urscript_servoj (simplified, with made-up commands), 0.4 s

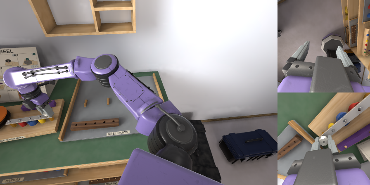R joints 102 33 68 61 -43 -98 -37, 636 -260 883, 0 0 -100, 100 5 0, 29. L joints 165 -12 -11 120 35 -57 -5, 428 276 949, 0 0 -100, 0 -100 0, 94. Torso joints 673. Base. Head -67 44. Camera 82 -75 1393, 28 -66 -70, -92 -39 0
right: servoj([1.7856, 0.5678, 1.1794, 1.0721, -0.7528, -1.7081, -0.6506])
right: rq_move(177)
left: servoj([2.8833, -0.2162, -0.1888, 2.0919, 0.6063, -1.0017, -0.0920])
left: rq_move(0)
set_torso([0.673])
set_base([0.000, 0.000, 0.0000])
set_head([-1.1685, 0.7706])

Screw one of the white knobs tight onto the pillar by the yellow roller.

right: servoj([1.8806, 0.5332, 0.9954, 1.0870, -0.6530, -1.6109, 0.3529])
right: rq_move(188)
left: servoj([2.8819, -0.2167, -0.1882, 2.0908, 0.6066, -1.0014, -0.0913])
set_base([0.000, 0.000, 0.0001])
set_head([-1.1658, 0.7713])
